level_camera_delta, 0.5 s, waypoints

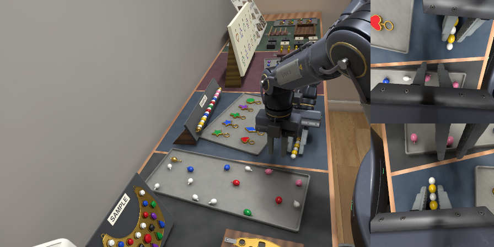R 253 584 711, -27 82 -50, -88 0 47, 23. L 187 550 670, 0 100 0, 88 0 -48, 23. Base. Camera 1440, -7 53 84, 99 14 0

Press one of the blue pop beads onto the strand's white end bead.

R495500492 L352504492500506500500 B500500500
